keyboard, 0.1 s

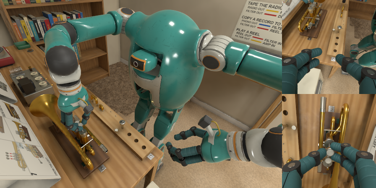R -182 415 335, -1 100 0, -58 0 -81, 6, tips 0 -13 144, 12 11 146, -12 11 146. L 123 380 250, -63 64 44, 56 -1 83, 28, tips 0 21 146, 12 -21 147, -12 -26 147. Base. Camera 1397, 4 63 77, 100 -6 0

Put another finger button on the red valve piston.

R> a1 f3 w1 x6 L> x1
